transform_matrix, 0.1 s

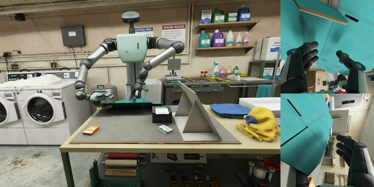R 640 -121 936, 17 97 -19, 2 19 98, 50, tips 0 -35 145, 23 33 146, 0 33 146, -23 33 146. L 446 19 890, 23 -39 -89, 96 22 15, 50, tips 0 35 145, 23 -33 146, 0 -33 146, -23 -33 147. Base. Camera 1567 146 1222, -97 -6 -24, -5 100 -4
right matrix: -0.985 0.024 0.172 0.640 0.173 0.188 0.967 -0.121 -0.009 0.982 -0.189 0.936; gripper: 0.050; thumb: 0.000 -0.035 0.145; index: 0.023 0.033 0.146; middle: 0.000 0.033 0.146; ring: -0.023 0.033 0.146
left matrix: -0.143 0.964 0.226 0.446 0.894 0.224 -0.387 0.019 -0.424 0.146 -0.894 0.890; gripper: 0.050; thumb: 0.000 0.035 0.145; index: 0.023 -0.033 0.146; middle: 0.000 -0.033 0.146; ring: -0.023 -0.033 0.147
base: 0.000 0.000 0.000

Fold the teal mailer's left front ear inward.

right matrix: -0.985 0.025 0.173 0.640 0.175 0.189 0.966 -0.118 -0.008 0.982 -0.191 0.935; index: 0.023 0.032 0.147; middle: 0.000 0.033 0.147; ring: -0.023 0.033 0.147
left matrix: -0.160 0.968 0.192 0.472 0.898 0.224 -0.379 0.031 -0.409 0.111 -0.906 0.889; thumb: 0.000 0.034 0.145; ring: -0.023 -0.032 0.147
